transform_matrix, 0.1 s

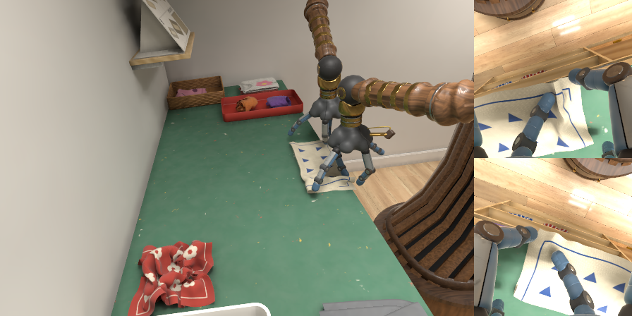R 512 -124 28, -2 -5 -100, 42 90 -5, 35, tips 0 -45 179, 140 0 161, 0 10 179, -141 0 161. L 515 118 27, -3 5 -100, -46 89 5, 34, tips 0 45 179, 153 0 151, 0 -9 179, -140 0 160. Base. Camera 869 934 644, 0 -85 -52, -99 7 -10
right matrix: -0.906 0.423 -0.023 0.512 0.423 0.905 -0.045 -0.124 0.002 -0.051 -0.999 0.028; gripper: 0.035; thumb: 0.000 -0.045 0.179; index: 0.140 0.000 0.161; middle: 0.000 0.010 0.179; ring: -0.141 0.000 0.161
left matrix: -0.890 -0.456 -0.026 0.515 -0.457 0.888 0.045 0.118 0.002 0.052 -0.999 0.027; gripper: 0.034; thumb: 0.000 0.045 0.179; index: 0.153 0.000 0.151; middle: 0.000 -0.009 0.179; ring: -0.140 0.000 0.160
base: 0.000 0.000 0.000

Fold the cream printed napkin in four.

right matrix: -0.906 0.423 -0.023 0.513 0.423 0.905 -0.046 -0.127 0.002 -0.051 -0.999 0.032; index: 0.141 0.000 0.160; ring: -0.140 0.000 0.161
left matrix: -0.890 -0.456 -0.026 0.516 -0.457 0.888 0.045 0.118 0.002 0.052 -0.999 0.024; thumb: 0.000 0.045 0.178; index: 0.153 0.000 0.150
